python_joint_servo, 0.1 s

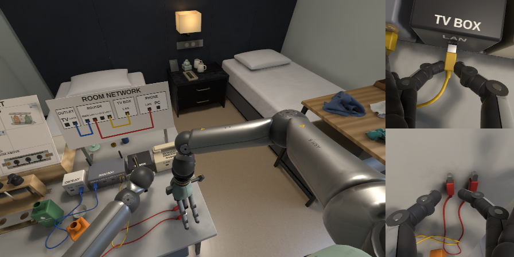R joints 73 29 -100 95 -66 -12 -38, 470 -84 830, -3 14 -99, -98 -21 0, 22, tips 0 -21 145, 23 102 130, 0 19 147, -23 103 129. L joints 26 12 -52 86 9 -74 138, 627 38 831, 57 6 -82, 9 -100 -1, 8, tips 0 13 144, 23 -88 141, 0 -12 146, -23 -84 143. Torso joints 809. Base. Camera 134 -28 1541, 70 -24 -68, -33 -95 0
right.servo_j([1.272, 0.498, -1.748, 1.666, -1.159, -0.207, -0.662])
right.gripper.move(0.022)
right.move_thumb(0.000, -0.021, 0.145)
right.move_index(0.023, 0.102, 0.130)
right.move_middle(0.000, 0.019, 0.147)
right.move_ring(-0.023, 0.103, 0.129)
left.servo_j([0.450, 0.202, -0.906, 1.506, 0.150, -1.288, 2.417])
left.gripper.move(0.008)
left.move_thumb(0.000, 0.013, 0.144)
left.move_index(0.023, -0.088, 0.141)
left.move_middle(0.000, -0.012, 0.146)
left.move_ring(-0.023, -0.084, 0.143)
torso.move(0.809)
base.move(0.000, 0.000, 0.000)

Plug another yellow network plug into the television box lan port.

right.gripper.move(0.023)
right.move_thumb(0.000, -0.022, 0.145)
right.move_index(0.023, 0.103, 0.129)
right.move_middle(0.000, 0.018, 0.147)
right.move_ring(-0.023, 0.102, 0.129)
left.servo_j([0.456, 0.191, -0.894, 1.486, 0.143, -1.279, 2.410])
left.gripper.move(0.000)
left.move_thumb(0.000, -0.013, 0.129)
left.move_index(0.023, -0.089, 0.140)
left.move_middle(0.000, 0.027, 0.118)
left.move_ring(-0.023, -0.089, 0.139)
